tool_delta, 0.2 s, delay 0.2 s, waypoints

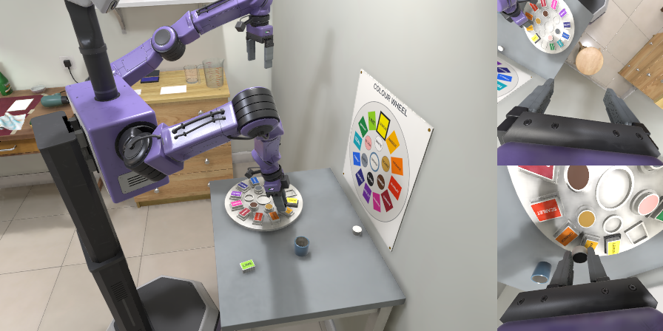R 94 791 856, 26 96 -7, 25 0 97, 29. L 29 396 1187, 0 100 0, -55 0 84, 94. Base. Camera 864, -2 59 81, 100 3 0

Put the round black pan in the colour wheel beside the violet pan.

R604552473500501500497 L500500500 B500500500
